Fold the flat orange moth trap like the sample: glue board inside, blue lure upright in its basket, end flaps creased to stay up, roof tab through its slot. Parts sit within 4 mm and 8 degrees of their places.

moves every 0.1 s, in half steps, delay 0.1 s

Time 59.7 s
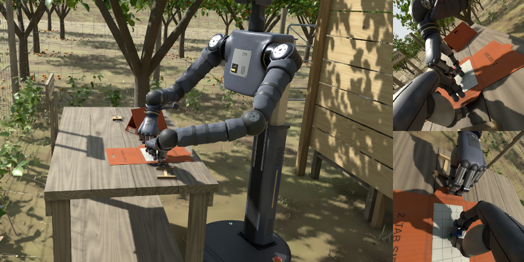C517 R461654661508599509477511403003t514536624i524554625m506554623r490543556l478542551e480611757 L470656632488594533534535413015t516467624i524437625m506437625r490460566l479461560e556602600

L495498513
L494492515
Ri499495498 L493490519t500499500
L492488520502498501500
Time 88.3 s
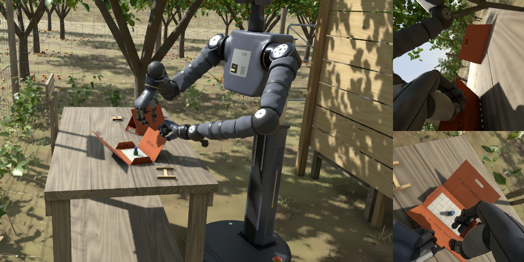C517 R458625666529594519425535444018t515530625i524563626m506563625r490540566l479539560e475607743 L468645666425563519520549415000t515457624i524448625m505450625r490459560l478460554e566597590

hold
Lt500497498m499502499
hold
Lm499501499
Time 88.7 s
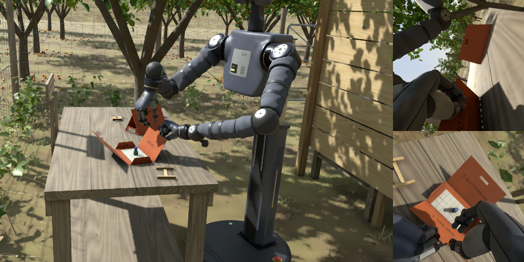C517 R459626667533592521427539444018t515530625i524563626m506563625r490540566l479539560e473605743 L468645666425563519520549415000t516456624i524448625m506450626r490459560l478460554e566597590

hold
Lm500501499
R502498501
hold
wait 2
